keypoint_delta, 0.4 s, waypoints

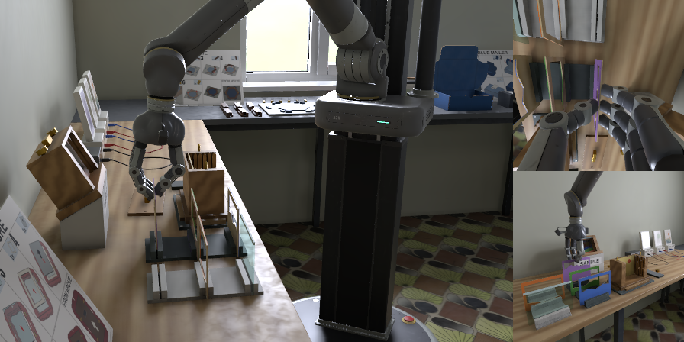R -222 439 1305, -10 99 -2, -98 -10 -19, 0, tips 0 -11 175, 30 10 178, 0 9 178, -30 10 178. Base. Camera 596, 0 29 96, 100 -2 0

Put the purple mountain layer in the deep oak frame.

R500402503501501500501501500t500520490i500491497m500488495r500490496 B500500500
